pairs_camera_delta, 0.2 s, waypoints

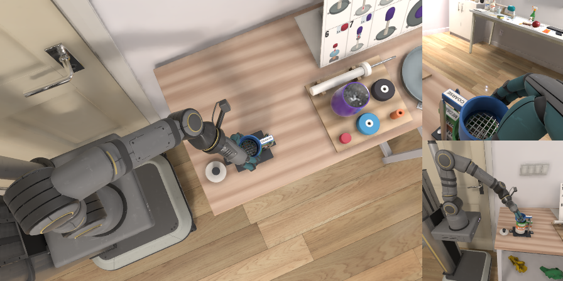R 94 18 897, 45 -15 88, 55 82 -14, 55, tips 13 6 104, 18 73 105, 3 73 105. Base. Camera 1819, 0 -16 -99

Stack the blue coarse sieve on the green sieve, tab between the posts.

position x=+8 y=-2 z=+6 rotation rx=+0.0 ry=+0.1 rz=-0.1 grip=-14 thumb thumb_x=+1 thumb_y=+13 thumb_z=-1 index index_x=+0 index_y=-8 index_z=+0 middle middle_x=+0 middle_y=-5 middle_z=-1 | base forward=+0 left=+0 turn_left=+0.0
